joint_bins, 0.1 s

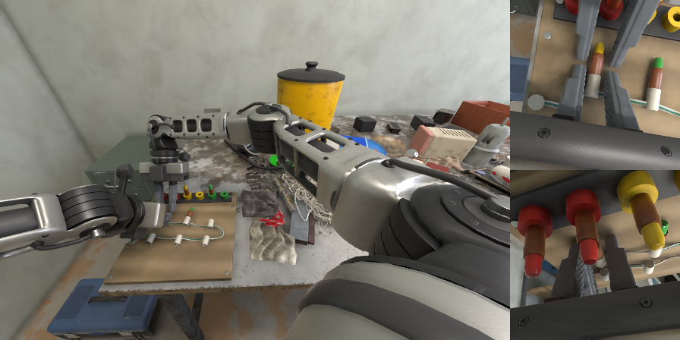R joints 89 25 -99 54 -57 90 74, 515 -136 18, -34 35 -87, -72 -69 1, 22. L joints 100 7 -115 93 -114 39 -123, 492 -111 18, 43 -44 -79, -72 -69 0, 20. Torso joints 257. Camera 102 -62 385, 58 -57 -58, -70 -71 0

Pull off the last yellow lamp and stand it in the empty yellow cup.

128 128 128 128 128 128 128 51 128 128 128 128 128 128 128 47 128
